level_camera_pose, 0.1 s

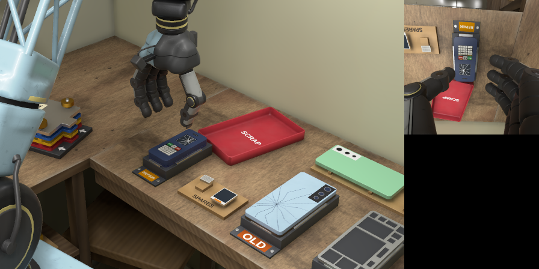R -49 686 1179, -1 100 0, -73 -1 69, 59, tips 0 -43 176, 30 40 178, 0 40 178, -30 40 178. Camera 806, 1 53 85, 100 -2 0
R488671545499600500427499569059t500500500i500500500m500500500r500500500

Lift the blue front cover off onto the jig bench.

R490673543499600500428499569060t500501500
